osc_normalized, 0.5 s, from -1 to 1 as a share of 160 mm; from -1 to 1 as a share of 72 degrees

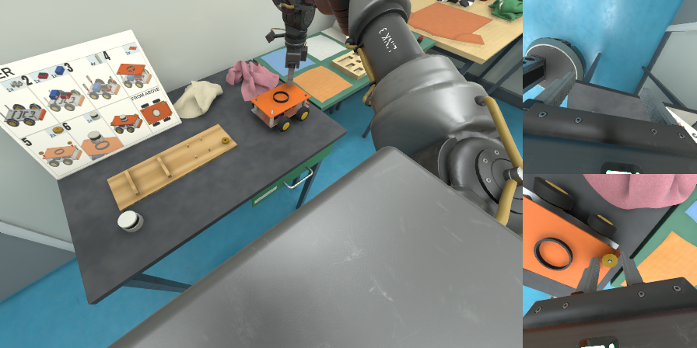R 619 -544 874, 0 0 -100, 73 -69 0, 36. L 450 400 962, 0 0 -100, 100 9 0, 110. Base. Head -36 58. Camera 106 -41 1324, 43 -31 -84, -58 -81 0

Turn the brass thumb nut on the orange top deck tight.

[0.005, -0.002, 0.000, 0.004, 0.006, 0.486, 0.34, 0.000, 0.000, 0.000, 0.000, 0.000, 0.000, -1.00, 0.000, 0.000, 0.000, 0.000, 0.000]
